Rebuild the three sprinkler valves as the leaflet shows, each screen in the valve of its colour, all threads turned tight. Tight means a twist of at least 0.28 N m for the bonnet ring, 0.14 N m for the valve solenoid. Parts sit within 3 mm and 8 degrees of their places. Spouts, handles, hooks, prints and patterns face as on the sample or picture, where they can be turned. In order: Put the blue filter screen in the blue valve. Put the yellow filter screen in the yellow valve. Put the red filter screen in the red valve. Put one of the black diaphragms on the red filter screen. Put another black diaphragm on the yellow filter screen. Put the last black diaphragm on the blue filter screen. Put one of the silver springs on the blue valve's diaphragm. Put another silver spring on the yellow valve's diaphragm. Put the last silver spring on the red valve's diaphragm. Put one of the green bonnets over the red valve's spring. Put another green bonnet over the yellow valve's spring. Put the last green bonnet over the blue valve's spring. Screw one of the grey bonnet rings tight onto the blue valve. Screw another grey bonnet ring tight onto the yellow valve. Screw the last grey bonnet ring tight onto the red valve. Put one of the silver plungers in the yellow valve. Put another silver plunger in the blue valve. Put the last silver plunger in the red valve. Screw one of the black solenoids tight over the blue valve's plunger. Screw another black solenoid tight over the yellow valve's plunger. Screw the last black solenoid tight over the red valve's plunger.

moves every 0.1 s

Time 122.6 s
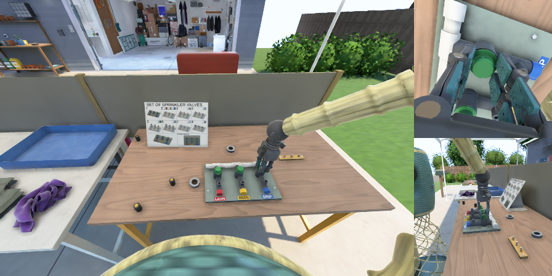C541 R571644362500600500506500400038e637503304 E500541

hold
R499498499
R499491499
R501484502500497500539e506497489
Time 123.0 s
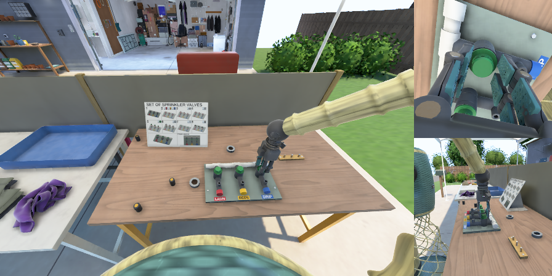C541 R571643361500600500506500400038e637503303 E500541

R506483511500482500500e514508490
R512487521500465500500e520518494
R517496531500458500500e519525501
R520504537500457500500e515528508
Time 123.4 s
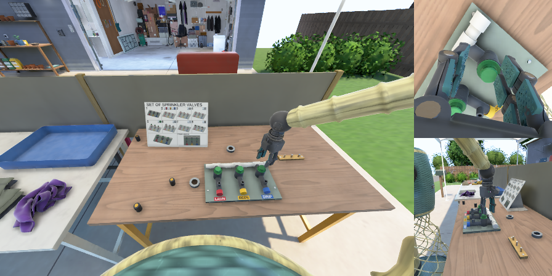C541 R575637370499600500548500412059e644509300 E500541

R520508539500457500500e512529512
R521509539501457500500e509527513
R521509539501457500500e506525513
R521509539501458500500e504525514
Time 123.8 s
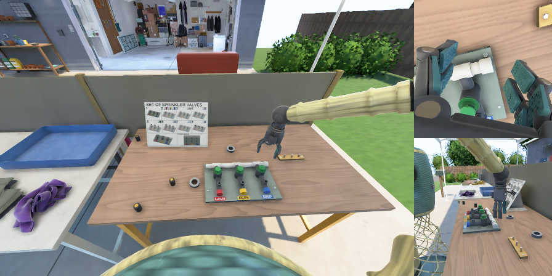C541 R585640387499600499591501459077e649521306 E500541

R521510539501458499500e503524514
R520510539502457499500e501523515
R520510539501457500500e499523516
R521510539501458500500e497521516
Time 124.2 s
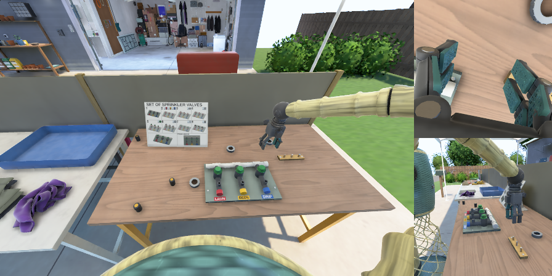C541 R594644404499600499598501522077e649532313 E500541

R521510539501458500500e496522517
R520510538501457500500e495522517
R519511537501457500500e493521517
R518511535502457500500e492522518
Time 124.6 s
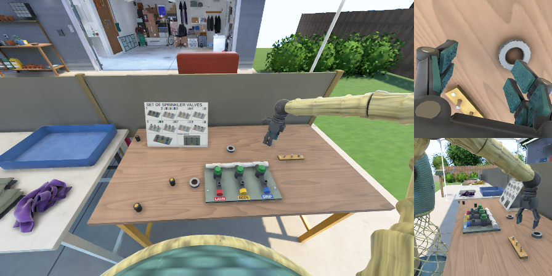C541 R603649421499600499565502576077e647542320 E500541

R515511530502456499500e494521514
R511511523502456499500e495519512
R506509514501471500500
R502506507501489500500
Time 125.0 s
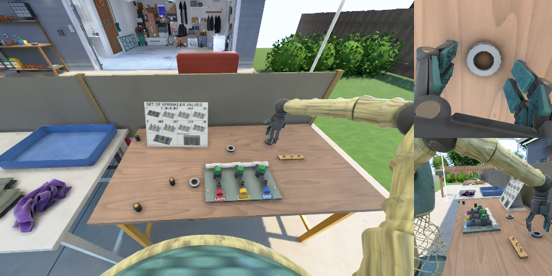C541 R608654431499600499513501599077e644550325 E500541

R500503502
hold
hold
hold
hold
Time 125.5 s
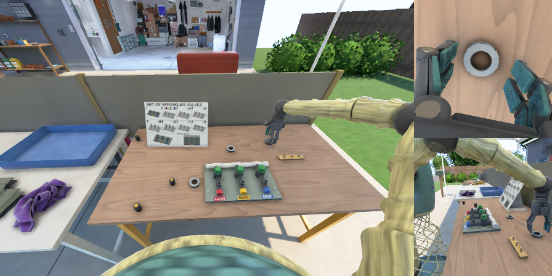C541 R608655431499600500511500599077e644550326 E500541

R499504499500500499500
R498509498
R498512499
R500511499500500500488
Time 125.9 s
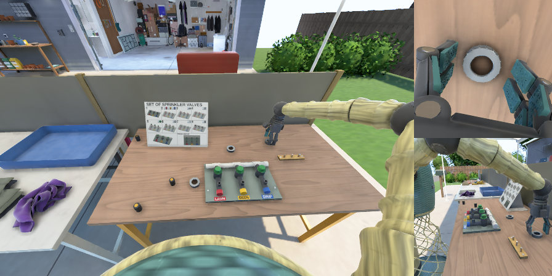C541 R608658431500600500511500599077e643551327 E500541

R501509499
R500506499
R499503500
hold
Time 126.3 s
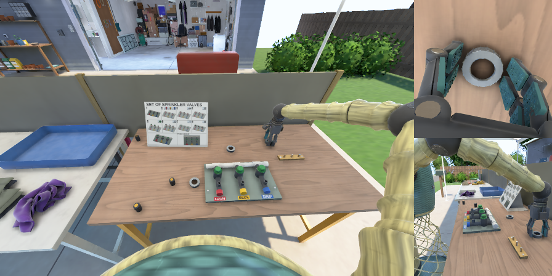C541 R608661431500600500511500599065e643552327 E500541

hold
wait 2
R500500500500500500482
hold
hold
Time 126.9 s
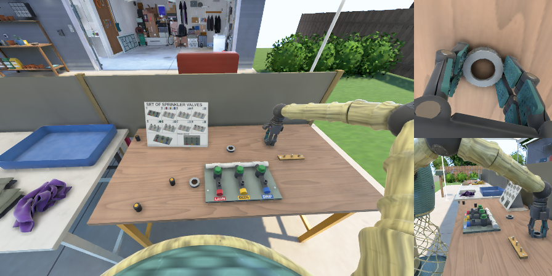C541 R608661431500600500511500599051e643552327 E500541

hold
hold
R500499500500500500494
R499495499500493500500
R498487497500479500500e505498495
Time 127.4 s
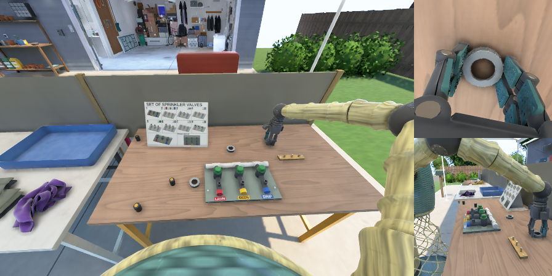C541 R608660431500600500507500600051e643552327 E500541

R494481489500469500500e510495489
R489480477499466500500e515494483
R483481466499466500500e518492478
R479482459499466500500e519490475
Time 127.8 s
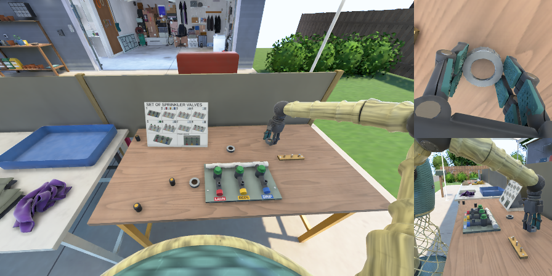C541 R604652422500600500459500591051e650549320 E500541

R478483456499466500500e519491474
R477484455499466500500e518493475
R477484455499466501500e516494476
R477484455499466501500e515496477
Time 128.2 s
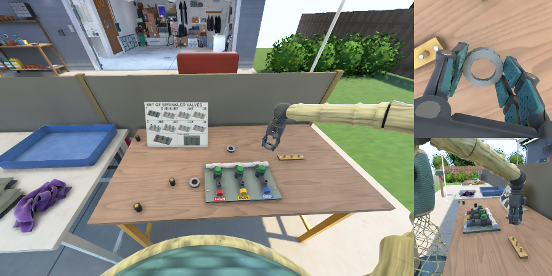C541 R595646405501600501423500564051e658546309 E500541

R477485454499466500500e514498478
R477485454499467500500e512498480
R477484455498467500500e511500482
R477485455498466500500
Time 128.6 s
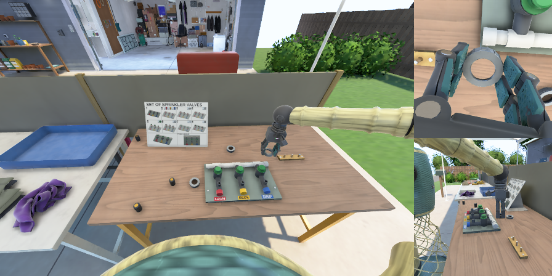C541 R586639385501600501402501518051e664545299 E500541

R478487455499466500500
R478490456499466501500
R481496462499466501500e506504490
R486505471499466500500e503506496
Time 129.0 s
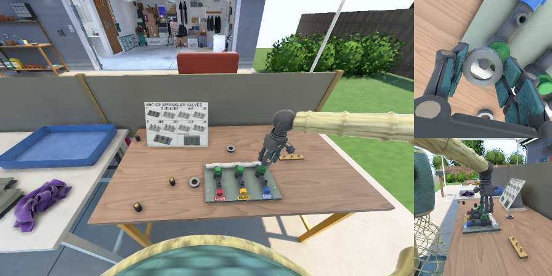C541 R575634364501600501408501460051e667545293 E500541

R491510481499474500500e501506500
R495509491499488500500
R498505497
R499502500
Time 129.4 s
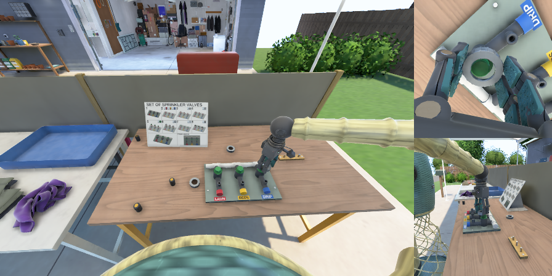C541 R573638359501600500420501439051e667547293 E500541

hold
R500500500
hold
R499501501
R498502502
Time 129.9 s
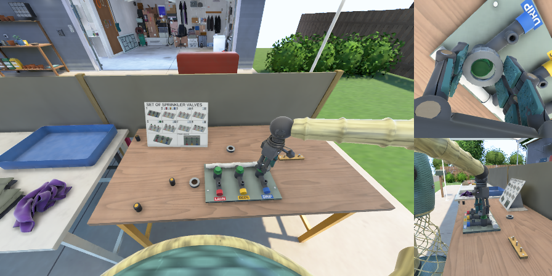C541 R573638359501600500420500440051e667547293 E500541

R497503503
R497503504
R497503504
R498503503
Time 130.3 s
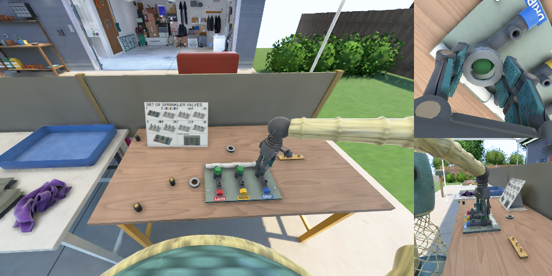C541 R571640361501600500420500440051e666546296 E500541

R498504503
R498505502
R499505501
R500505500
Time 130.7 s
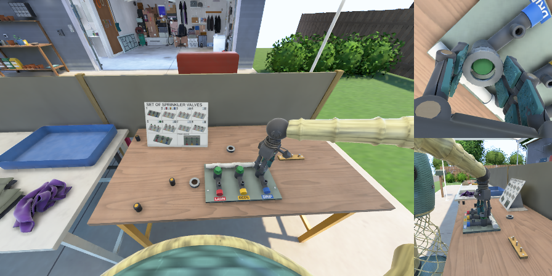C541 R571642362501600500420500440051e665546297 E500541

R500505499
R500506500
R500506500
R500505500
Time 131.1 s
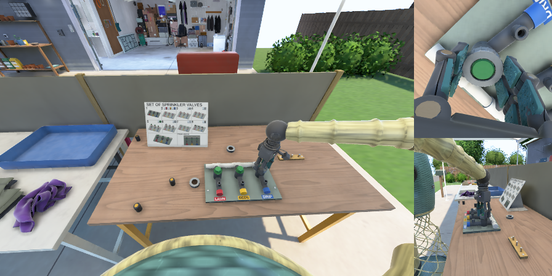C541 R571644362501600500420501440051e665547298 E500541

R500505500
R499504500500500501500
R499500500500500500500
hold
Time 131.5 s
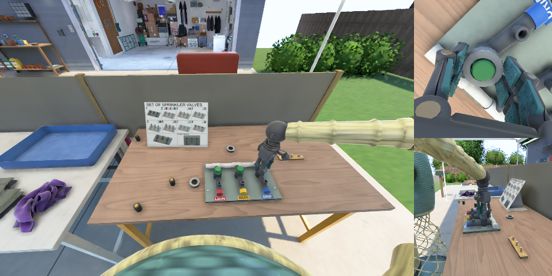C541 R571645362501600500420501440051e665547298 E500541

hold
hold
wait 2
R499500500500521501500
R499500500500542501500e501501499
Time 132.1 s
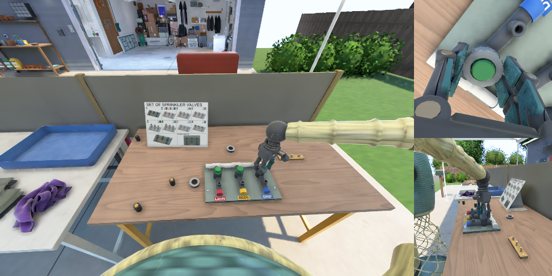C541 R571645362501600500409501458051e665547298 E500541

R499501500500550501500
R499501500500551501500
R499501500500551501500e500499499
R499501500501551500500
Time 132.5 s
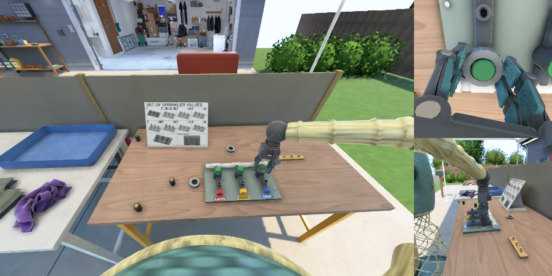C541 R571645362500600500405501532051e664546298 E500541

R499501500501551500500e500501500
R499501500500552501500
R499501500500552501500e499499500
R499501500500551500500
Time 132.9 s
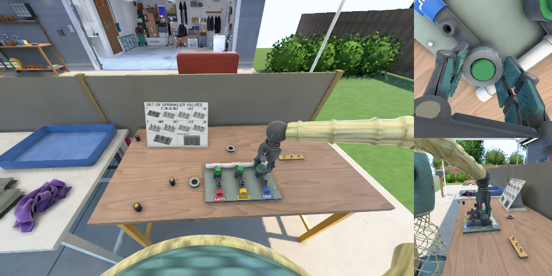C541 R571645362500600500455500589051e664545298 E500541

R499501500500551500500e500500500
R499501500501551500500
R499501500501551500500e500499500
R499501500500551500500
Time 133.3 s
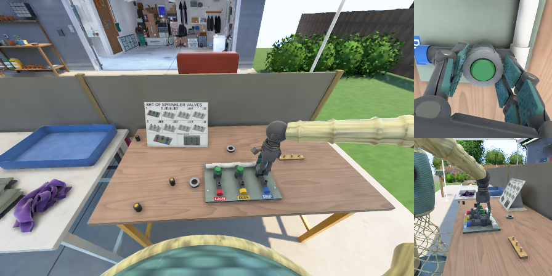C541 R571645362500600500530500595051e664544298 E500541

R499501500500551500500e500499500
R499501500500551500500
R499501500500551500500e499499501
R499501500500551500500
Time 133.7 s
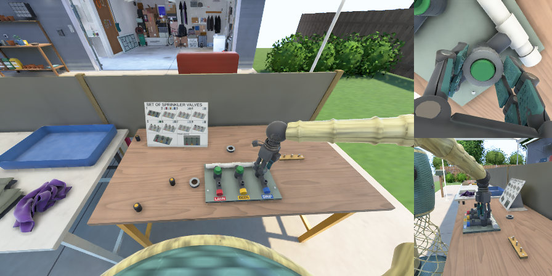C541 R571645362500600500583500556051e663543298 E500541

R499501500500551500500e499498501
R499501500500551500500
R499501500500551500500e499499501
R499501500500551500500
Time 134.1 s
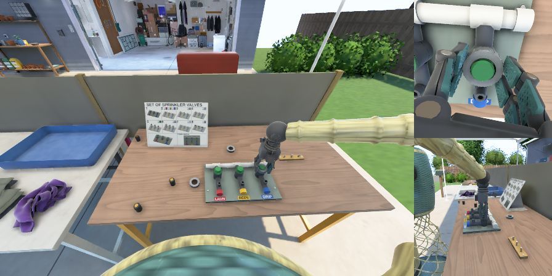C541 R571645362500600500596500473051e663542298 E500541

R499501500500548500500e498498501
R499501500500531500500
R499501500500512500500
hold
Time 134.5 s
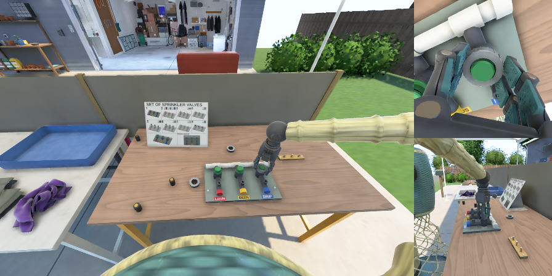C541 R571645362500600500579500439051e663541298 E500541

hold
R500500500500500500500
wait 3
R499500500500498500510
R499501500500492500500
R499501500500475500500
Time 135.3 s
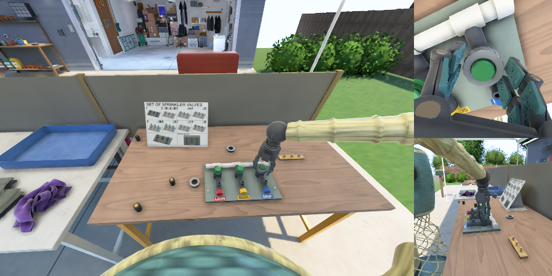C541 R571645362500600500582500443061e663541298 E500541

R499500500500458500500e500503501
R500500500500450500500
R500500500500448500500e502504499
R500500500500448500500
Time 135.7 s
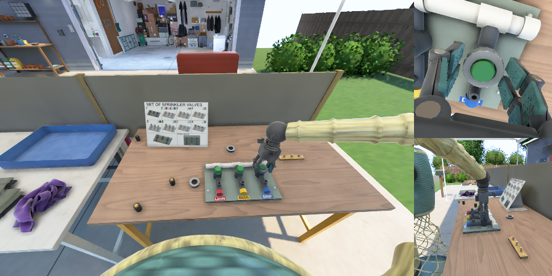C541 R571645362500600500600500510061e663542298 E500541

R500500500500448500500e501504500
R500499500500448500500
R500500500500449500500e501503500
R499500500501448500500
